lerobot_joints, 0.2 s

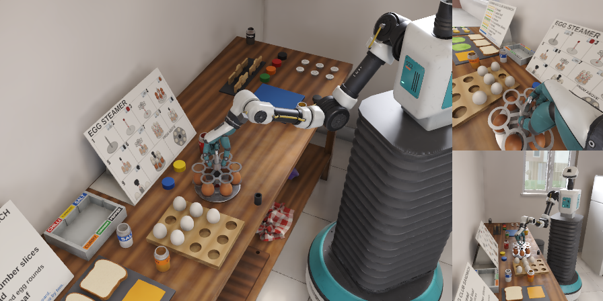R joints 32 1 85 8 -70 29, 636 -196 116, 16 40 -90, 94 -35 1, 18, tips 14 24 124, 15 69 125, 6 45 62, -10 43 56, -22 42 51. Torso joints 325. Base. Camera 1058 951 1268, -28 -69 -67, -92 38 -1
{"j1.pos": 31.7, "j2.pos": 0.9, "j3.pos": 84.9, "j4.pos": 7.7, "j5.pos": -69.9, "j6.pos": 29.1, "grip.pos": 19, "thumb_x.pos": 14.4, "thumb_y.pos": 23.9, "thumb_z.pos": 124.3, "index_x.pos": 15.3, "index_y.pos": 68.5, "index_z.pos": 125.1, "middle_x.pos": 6.5, "middle_y.pos": 45.3, "middle_z.pos": 62.5, "ring_x.pos": -10.3, "ring_y.pos": 43.0, "ring_z.pos": 55.9, "little_x.pos": -22.1, "little_y.pos": 42.0, "little_z.pos": 50.6, "t1.pos": 325.4, "forward.pos": 0.0, "left.pos": 0.0, "turn_left.pos": 0.0}

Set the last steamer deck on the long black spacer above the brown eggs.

{"j1.pos": 31.6, "j2.pos": 0.9, "j3.pos": 84.9, "j4.pos": 7.7, "j5.pos": -70.0, "j6.pos": 29.1, "grip.pos": 25, "thumb_x.pos": 15.3, "thumb_y.pos": 19.6, "thumb_z.pos": 124.3, "index_x.pos": 15.2, "index_y.pos": 73.0, "index_z.pos": 125.1, "middle_x.pos": 6.5, "middle_y.pos": 43.7, "middle_z.pos": 70.4, "ring_x.pos": -10.2, "ring_y.pos": 41.3, "ring_z.pos": 61.3, "little_x.pos": -21.6, "little_y.pos": 39.6, "little_z.pos": 54.5, "t1.pos": 325.4, "forward.pos": 0.0, "left.pos": 0.0, "turn_left.pos": 0.0}
